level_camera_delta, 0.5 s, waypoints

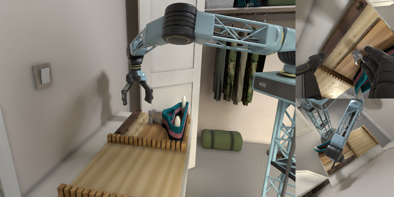R -67 372 1171, 2 100 -4, 94 -1 35, 117, tips 0 -74 176, 30 66 178, 0 66 178, -30 67 178. Base. Camera 541, 0 30 96, 100 1 0

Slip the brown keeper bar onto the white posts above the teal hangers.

R451552510505562501465t500516500i500479500m500480500r500479500 B500500500
